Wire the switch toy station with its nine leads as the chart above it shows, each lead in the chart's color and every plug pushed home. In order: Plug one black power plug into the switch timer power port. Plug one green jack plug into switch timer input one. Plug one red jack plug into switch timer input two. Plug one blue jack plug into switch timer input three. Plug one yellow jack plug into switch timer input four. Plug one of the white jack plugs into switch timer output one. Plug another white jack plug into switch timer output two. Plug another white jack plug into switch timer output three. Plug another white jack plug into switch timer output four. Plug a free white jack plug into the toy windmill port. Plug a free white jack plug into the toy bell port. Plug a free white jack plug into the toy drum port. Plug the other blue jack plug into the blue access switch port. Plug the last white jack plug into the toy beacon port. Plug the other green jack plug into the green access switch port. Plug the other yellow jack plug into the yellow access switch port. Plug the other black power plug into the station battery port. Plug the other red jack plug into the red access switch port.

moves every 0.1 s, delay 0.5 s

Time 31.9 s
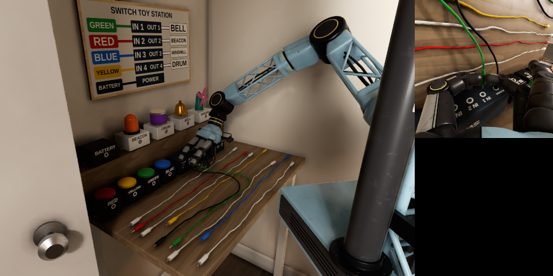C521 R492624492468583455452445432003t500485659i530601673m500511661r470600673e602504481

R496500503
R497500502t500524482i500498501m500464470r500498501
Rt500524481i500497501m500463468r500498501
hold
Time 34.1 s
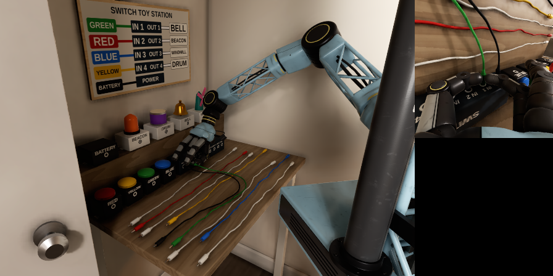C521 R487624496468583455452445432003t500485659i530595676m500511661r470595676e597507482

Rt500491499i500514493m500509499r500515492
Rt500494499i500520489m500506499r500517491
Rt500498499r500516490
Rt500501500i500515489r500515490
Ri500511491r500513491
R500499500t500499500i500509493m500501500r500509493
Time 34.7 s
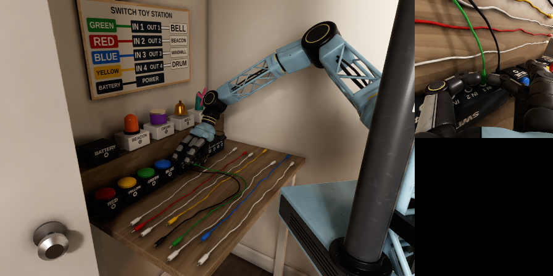C521 R486624496468583455452445432014t500479659i530599674m500517661r470599674e597507482

R502497500m500502500r500504496
R504494501501500499500r500503497
R509489501502501498500r500504496
R514483499503503498500
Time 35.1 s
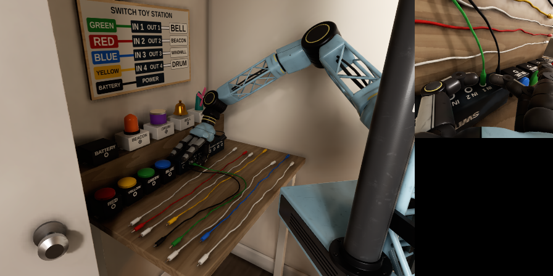C521 R486624496468583455452445432020t500477658i530618663m500520660r470618663e597507482

R521476493503509498500
R526473487503515497500
R527477490503518497500
R525484498503518496500
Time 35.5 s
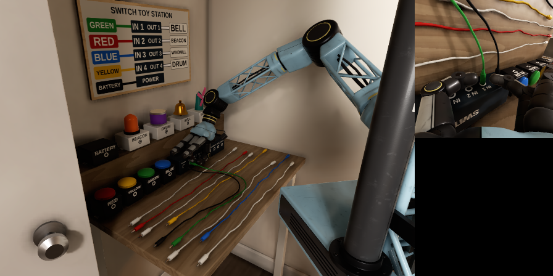C521 R488622496469584456451446431022t500476658i530624657m500522660r470621660e598504480

R523491508503518496500
R520493513503518496500
R519496516502519496500
R519498518502519496500
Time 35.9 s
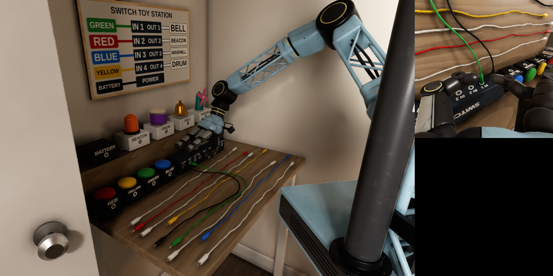C521 R496613493466587465439451438022t500476658i530624657m500522660r470621660e604492474

R518499519502519495500
R518498519502518495500
R517498519502518495500
R518499520502518495500
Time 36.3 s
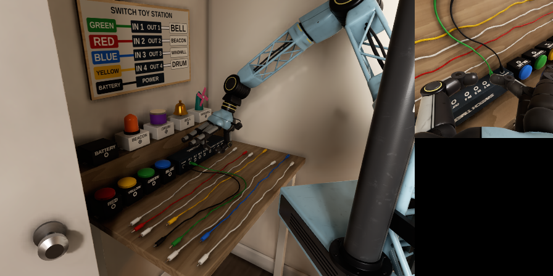C521 R506609497463591479420458457022t500476658i530624657m500522660r470621660e609476462

R518498520501519495500
R518499520501519495500
R518499520501519495500
R517499520500518495500
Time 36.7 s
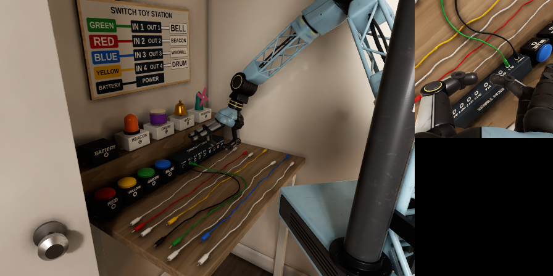C521 R514609505465593491409464479022t500476658i530624657m500522660r470622660e606469456

R517499520500518495500
R518500521500518494500
R518501520499519494500
R518502521499519495500
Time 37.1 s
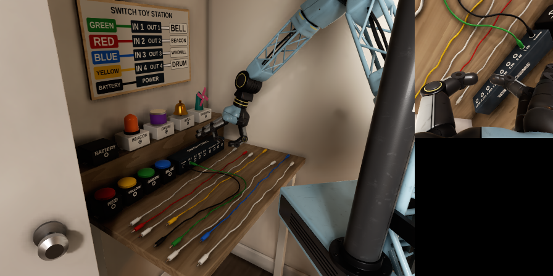C521 R520609513469595500405469501022t500476658i530624657m500522660r470622660e603466452

R519503521499519495500
R519503522498518495500
R519505523498518495500
R520508524498518496500
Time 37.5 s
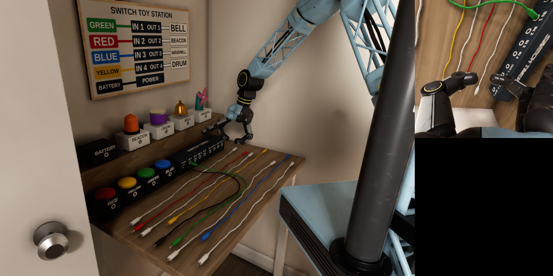C521 R528609523478597506407477530022t500476658i530624657m500522660r470622660e595464449

R522510525497519496500
R522513526497519496500
R523516526497518496500
R521516525497516497500
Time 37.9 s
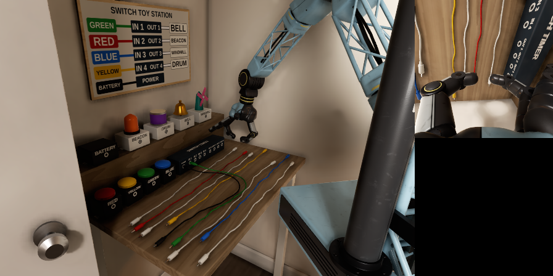C521 R535610530486599508416484551022t500476658i530624657m500522660r470622660e591465450

R517513519498512498500
R511509512499508498500
R504503505
R501501502
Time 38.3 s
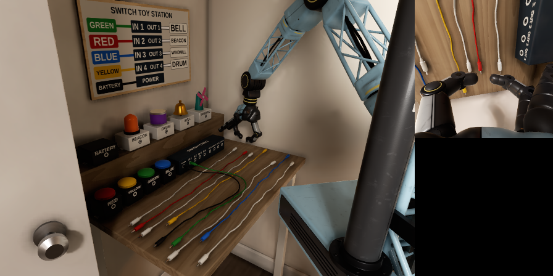C521 R545615541493600506432491573022t500476658i530624657m500522660r470622660e586470454

hold
hold
R500503501
R501507503500501500500
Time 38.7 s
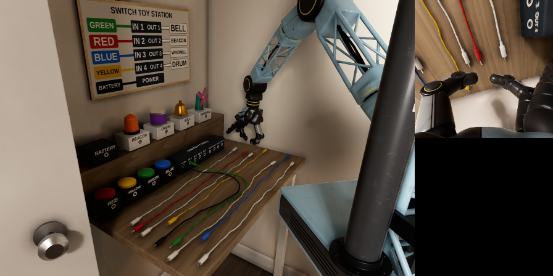C521 R551620548497600504444495583022t500476658i530624657m500522660r470622660e584477460

R502514505500502500500
R502519507500503500500
R502521506
R501519504
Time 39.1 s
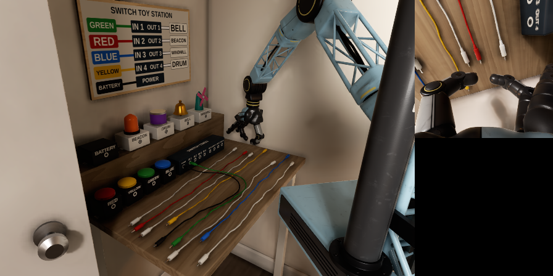C521 R551620548497600504444495583022t500476658i530624657m500522660r470622660e583477461

R500515500
R498512498
R495507494
R493503489
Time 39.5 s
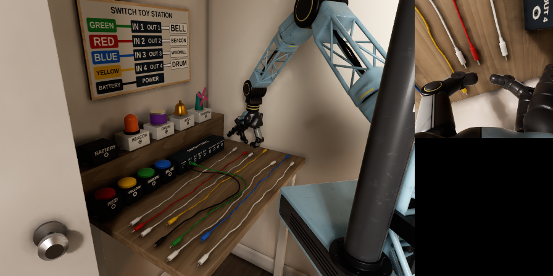C521 R552626550497600504446495584022t500476658i530624657m500522660r470622660e583481463

R492501486
R492501486
R492501487t500499501
R491501487
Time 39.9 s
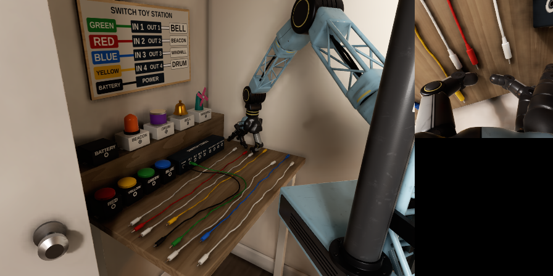C521 R551632550497600504446495584022t500476657i530624657m500522660r470622660e582485466

R491501487
R492501488
R495501491
R497501495t500499502
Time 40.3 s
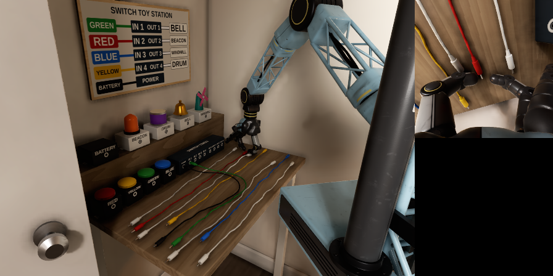C521 R548632544497600504446495584022t500477657i530624657m500522660r470622660e579482464

R499501497500501501500
R499501499t500498502
hold
hold
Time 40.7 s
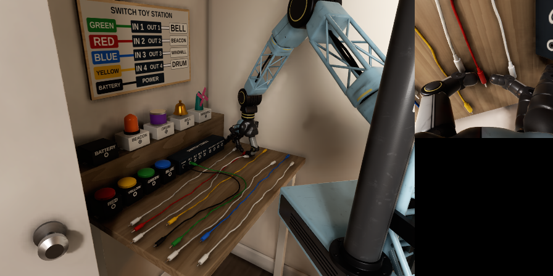C521 R545632540498600504446495584022t500476657i530624657m500522660r470622660e577481462

hold
hold
R500499500t500502501m500497500r500503497
R500497500t500504500m500495500
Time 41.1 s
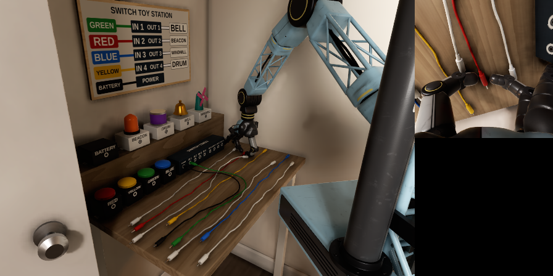C521 R544632539497600504447495585022t500476658i530624657m500522660r470622660e578480461

R500497500t500505500m500495500
Rt500505499m500495500
Rm500495500
Rt500503500m500495500
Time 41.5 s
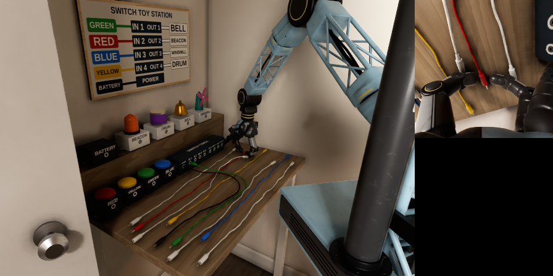C521 R544632539497600504447495585022t500476658i530624657m500522660r470622660e578480461

Rt500503500m500495500
Rt500504500m500495500
Rt500500499m500499499
Rt500508494i500498501m500486491r500502498
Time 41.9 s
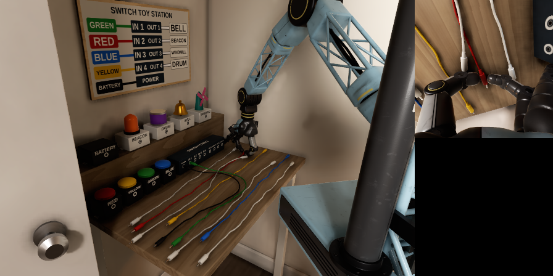C521 R544631539497600504447495585012t500481658i530624657m500516660r470621661e578480461

Rt500516488i500495504m500474480r500499501
Rt500523483i500493506m500466471r500495504
Ri500492506r500493505
R500499500t500525482i500492506m500464471r500492506
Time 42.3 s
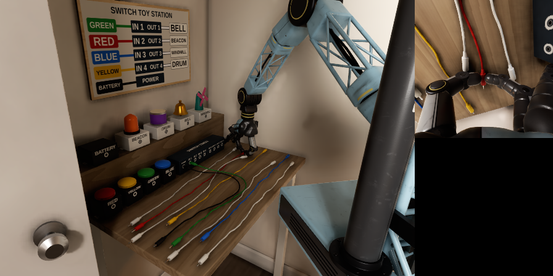C521 R544631539497600504447495585005t500483659i530624657m500512661r470621661e578480461

R500498500i500492506r500492505
R500496500i500492505r500492505
R501491500i500492505
R501485499500499500500i500492505r500493504
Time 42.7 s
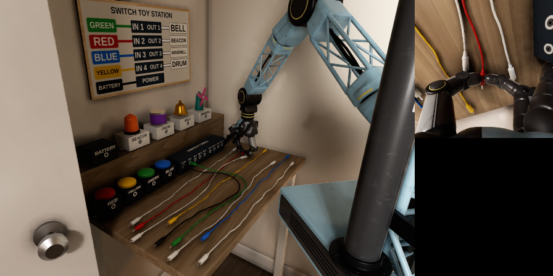C521 R544631539497600504447495585004t500484658i530619662m500511659r470617664e578480461

R503476497501497500500i500492505r500494503
R504469495502494501500
R504470493503489502500i500496502r500496502
R503476492503484502500t500525480r500495502
